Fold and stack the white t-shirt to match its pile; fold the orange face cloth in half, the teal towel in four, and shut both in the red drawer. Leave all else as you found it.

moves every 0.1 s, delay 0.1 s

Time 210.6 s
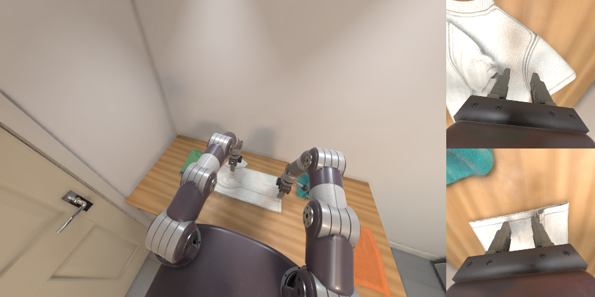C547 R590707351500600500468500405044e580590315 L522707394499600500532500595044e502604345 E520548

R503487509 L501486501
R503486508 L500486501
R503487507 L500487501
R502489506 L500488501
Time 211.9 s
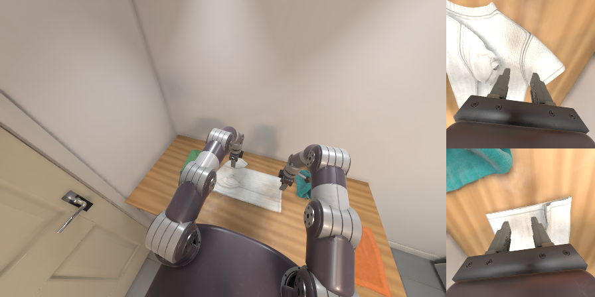C547 R591699356500600500468500405044e580587315 L522699394499600500532500595044e501598344 E520548

R498500493 L498499494 B507500500
R497499491 L498498492 B509500500
R497499490 L497499489 B510501500
R497499489 L497499489 B511501500
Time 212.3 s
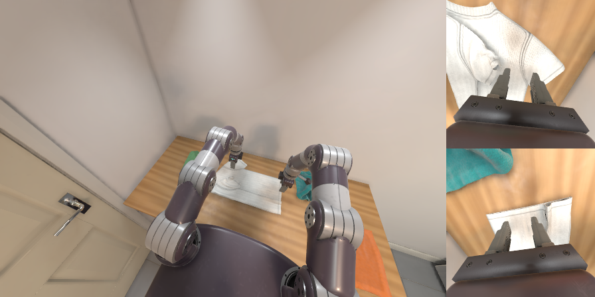C547 R590699353500600500468500405044e579585313 L521699391499600500532500595044e501595343 E520548

R496499487 L496499487 B512501501
R495499486 L495499486 B514500501
R495499485 L495499485 B515500500
R496499485 L496499485 B516500500
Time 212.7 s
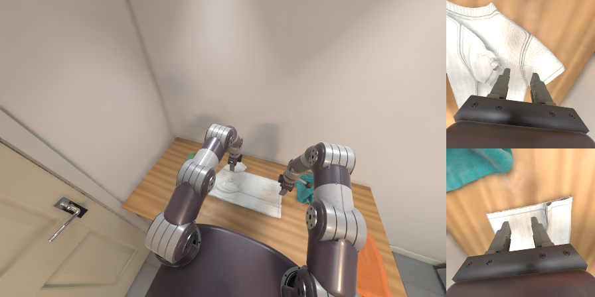C547 R588699347500600500468500405044e579582312 L519699385500600501532500595044e501591341 E520548

R496499484 L496499485 B516501500
R495499484 L495499484 B516501500
R494499484 L494499483 B517501500
R495499483 L495499483 B517500501
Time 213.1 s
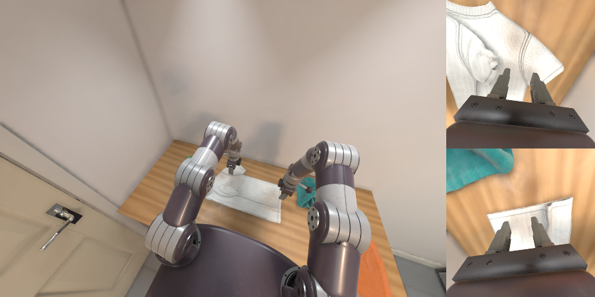C547 R587699341500600500468500405044e579580311 L518699379500600501532500595044e501587340 E520548

R496499484500501500500 L496499484 B517500501
R496499484 L495499484 B516500500
R495499484 L495498485 B516501500
R495499485 L495499485 B515501500
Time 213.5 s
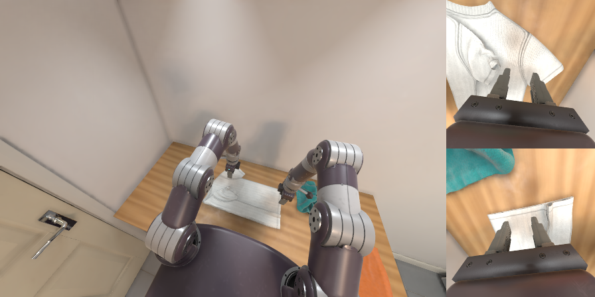C547 R585699335500600500467500406044e578577309 L516699373499600500532500595044e500583338 E520548

R495499486 L496499487 B514501501
R496499488 L496499488 B513500501
R496499488 L496499488 B512500500
R497499489 L497499489 B511500500
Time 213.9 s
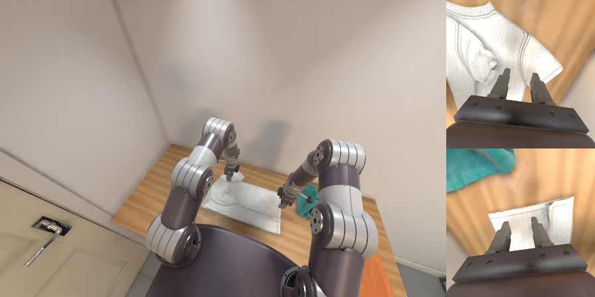C547 R584699329500600500467500406044e578576308 L515699368500600500532500595044e501581336 E520548

R497499490 L498499491 B509501500
R498499492 L497500492 B508501500
R498499494 L497499494 B506500500
R498499496 L498499496 B504500500
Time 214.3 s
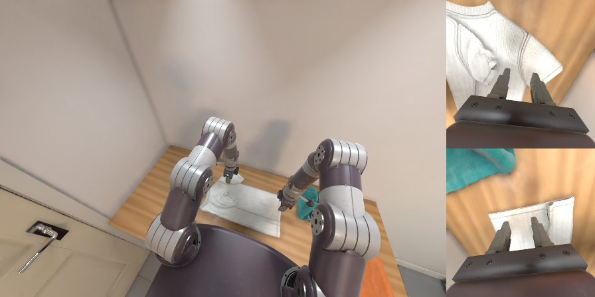C547 R583699326500600500467500406044e578575307 L514699365500600500532500595044e501580335 E520548

R499499497 L500499497 B502500500
hold
hold
L499499499
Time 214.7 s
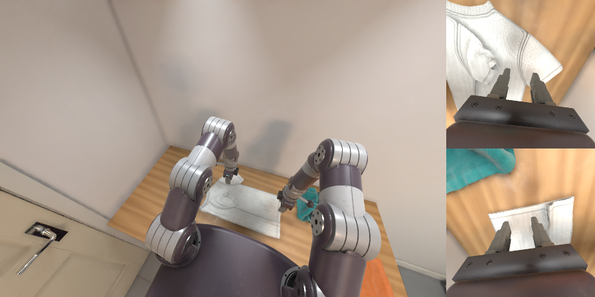C547 R583699326500600500467500406044e578575308 L514699365499600500532500595044e501580336 E520548

hold
hold
R501501504500500500497 L501501505500498500497
R503503510500500500494 L503503512500496500494
R504506516 L505505519500494500500
